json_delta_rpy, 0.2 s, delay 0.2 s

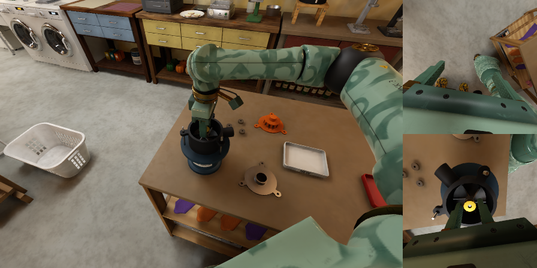R 466 -189 175, -1 0 -100, -78 63 0, 35. L 404 402 358, 0 0 -100, 0 -100 0, 110. Base. Head -23 48. Camera 122 -30 573, 61 -26 -74, -39 -92 0

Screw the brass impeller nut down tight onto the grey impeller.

{"right": {"position": {"x": 0.1, "y": -0.9, "z": -0.1}, "rotation": {"roll": 0.1, "pitch": 0.1, "yaw": 25.8}}}
